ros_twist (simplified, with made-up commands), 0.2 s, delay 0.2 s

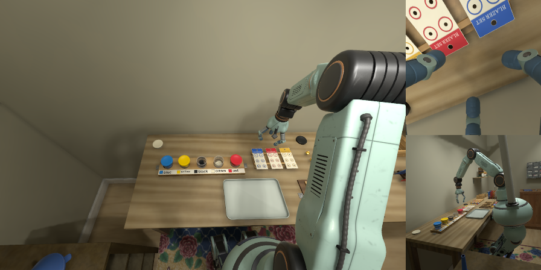R 476 -200 104, 0 1 -100, 90 43 0, 67, tips 0 -42 147, 36 21 146, -36 20 146. Base. Camera 48 201 734, 61 -7 -79, -12 -99 0

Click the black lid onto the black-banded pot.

twist: {linear: {x: 0.034, y: -0.280, z: -0.001}, angular: {x: 0.00, y: 0.03, z: -0.19}}
gripper: {position: 0.067}
thumb: {thumb_x: 0.000, thumb_y: 0.000, thumb_z: 0.000}
index: {index_x: 0.000, index_y: 0.000, index_z: 0.000}
middle: {middle_x: 0.000, middle_y: 0.000, middle_z: 0.000}
cmd_vel: {linear: {x: 0.000, y: 0.000}, angular: {z: 0.00}}
